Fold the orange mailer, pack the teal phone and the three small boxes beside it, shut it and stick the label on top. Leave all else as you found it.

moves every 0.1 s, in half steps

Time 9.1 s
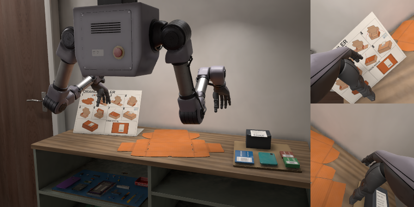C509 R582572646500600500537500593096t515488623i526605624m505606625r484606622l460602603e538562563 L419572695500600500463500407096t515512623i526395624m505394625r484394622l460398603e379556604

hold
R500496500 L500496500
R500484500e500484500 L500484500e500484500
R500466500e500466500 L500466500e500466500
R500452500e502454500 L500452500e500454502
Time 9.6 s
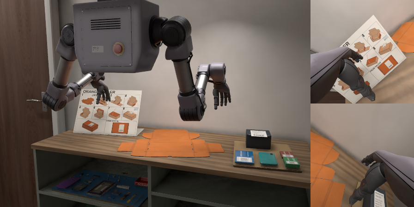C509 R582567646500600500537500593096t515488623i526605624m505606625r484606622l460602603e538558563 L419567695500600500463500407096t515512623i526395624m505394625r484394622l460398603e378552604

R500448500e502454502 L500448500e497454504
R500450500e502456502 L500450500e499454504
R500456500e502456502 L500456500e500456502
R500460500e500458500 L500460500e500458500
R500458500e500458500 L500460500e500458500
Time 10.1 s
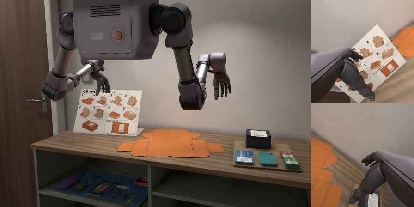C509 R582555646500600500537500593096t515488623i526605624m505606625r484606622l460602603e538547563 L419555695500600500463500407096t515512623i526395624m505394625r484394622l460398603e378540604

R500458500e500458500 L500460500e500458500
R500466500e498460498 L500466500e503462496
R500478500e497466493 L500478500e503468494
L500490500
hold
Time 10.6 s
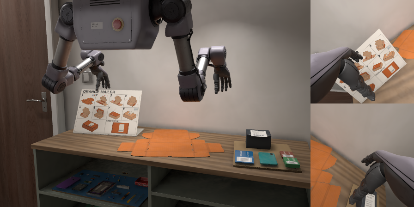C509 R582548646500600500537500593096t515488623i526605624m505606625r484606622l460602603e538538563 L419548695500600500463500407096t515512623i526395624m505394625r484394622l460398603e379531604

hold
hold
hold
hold
Lm500513500r500505501
Lm500539491r502528499l503515506
